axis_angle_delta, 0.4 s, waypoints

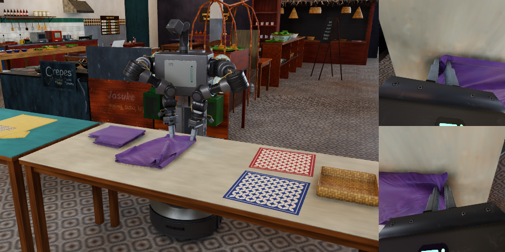R 349 17 17, 15 14 -98, -98 16 -13, 14. L 371 153 18, 10 -17 -98, 98 -12 13, 15. Base. Camera 2245 691 689, -92 -27 -29, -29 96 0

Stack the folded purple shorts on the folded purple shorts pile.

right position: 0.4 -0.1 -0.2; rotation: 0.26 0.96 0.13 0.5; gripper: 0.8
left position: 0.5 0.0 -0.2; rotation: 0.27 0.88 0.40 0.6; gripper: 0.9
base: 0.0 0.0 0.1
